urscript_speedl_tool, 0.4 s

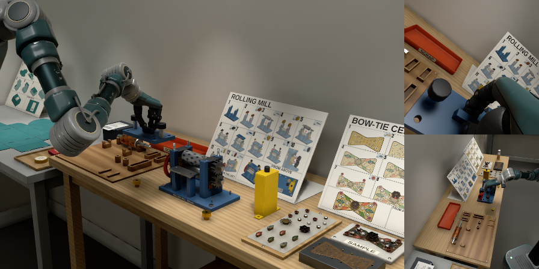R -175 460 1565, 6 100 5, 72 -8 69, 7, tips 15 36 124, 24 58 125, 6 58 126, -10 43 56, -22 42 50. Base. Camera 648, 0 29 96, 100 0 0

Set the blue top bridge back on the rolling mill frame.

speedl(in_tool([-0.081, 0.031, -0.007, 0.00, 0.00, 0.00]), a=5)
rq_move(255)
set_thumb([0.000, 0.000, 0.000])
set_index([0.000, 0.000, 0.000])
set_middle([0.000, 0.000, 0.000])
set_ring([0.000, 0.000, 0.000])
set_little([0.000, 0.000, 0.000])
set_base([0.000, 0.000, 0.000])
